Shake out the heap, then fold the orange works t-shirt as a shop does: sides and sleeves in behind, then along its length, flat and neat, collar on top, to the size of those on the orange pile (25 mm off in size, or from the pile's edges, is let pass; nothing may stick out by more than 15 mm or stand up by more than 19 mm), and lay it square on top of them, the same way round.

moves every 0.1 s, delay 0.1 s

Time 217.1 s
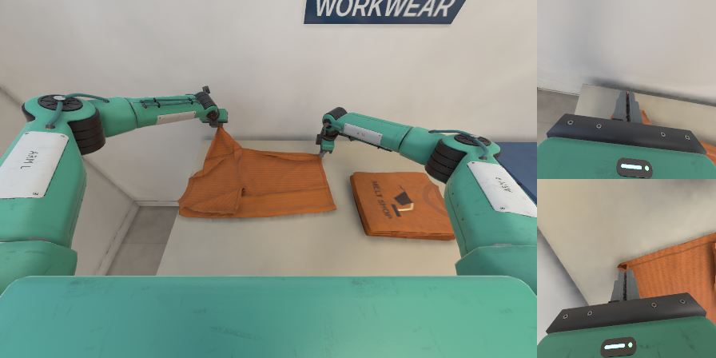C553 R560654404501599513488513402003e607575320 L436632435500580561600500501003e394556326 E500553

R505495519508493500500 L493475498
R505496518507493499500 L493476498502500500500
R504496515506494499500 L494480498502500500500e496492498
R502497510505496500500 L496486499e500492499
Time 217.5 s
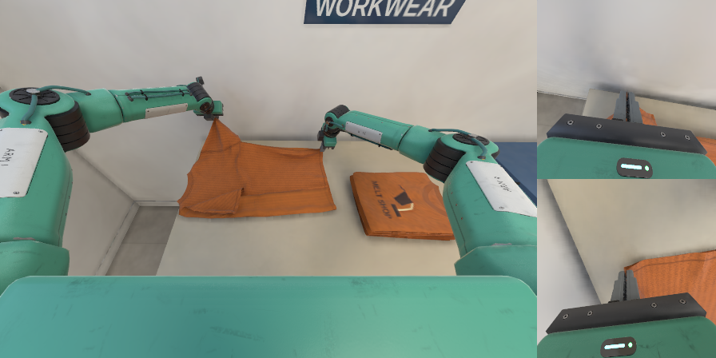C553 R563653413501597523498523403003e606575321 L433623435500577563600500501003e389551323 E500553

R502498504 L498492499501500500500e503497502
R501499501
hold
hold
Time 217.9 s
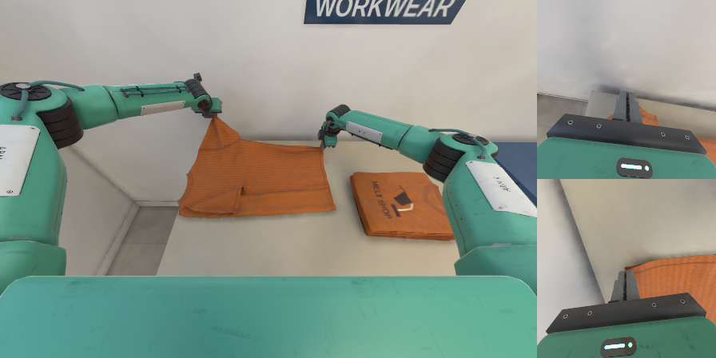C553 R563653415500597526500526403003e606575321 L433620435500577564600500501003e388549323 E500553

R500499498
hold
hold
L500498499
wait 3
R500497497 L500495492499500500500
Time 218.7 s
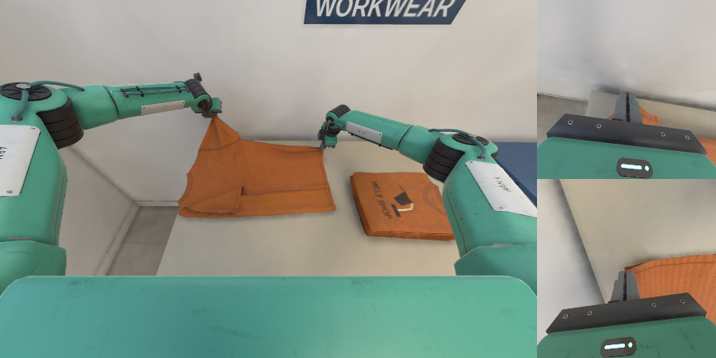C553 R563653415500597526500526403003e606575321 L433620435500577564600500501003e388549323 E500553

R500495496 L499491484497500500500
R500492494501500499500 L499487475495500500500
R500491492502500499500 L500486468493500500500
R500492491 L500486465493500500500e487487491
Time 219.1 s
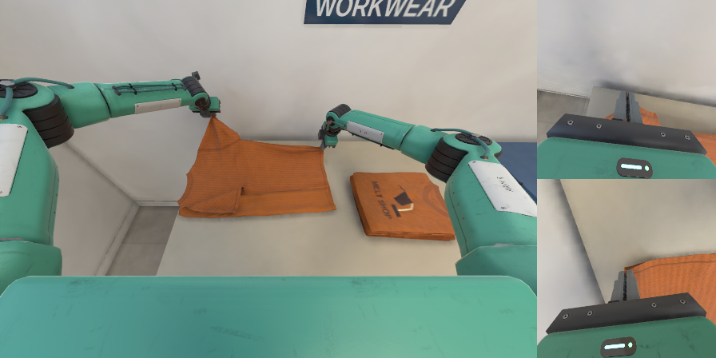C553 R563651414500596526501526404003e607574320 L433618430500579561600500501003e384546320 E500553

R501493490502500501500 L500489464492500501500e489486491
R501494490 L500491464492500500500
R501495490502500500500 L500493464492500500500
R500495489 L500495463491501500500
